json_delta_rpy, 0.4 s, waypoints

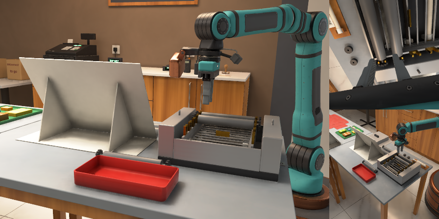R 718 -65 132, 0 -1 -100, 87 49 0, 37. Camera 1440 533 296, -65 -73 -21, -75 67 3

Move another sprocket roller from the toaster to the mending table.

{"arm": {"position": {"x": -10.7, "y": 87.3, "z": -4.0}, "rotation": {"roll": 0.3, "pitch": 0.1, "yaw": 0.0}}}
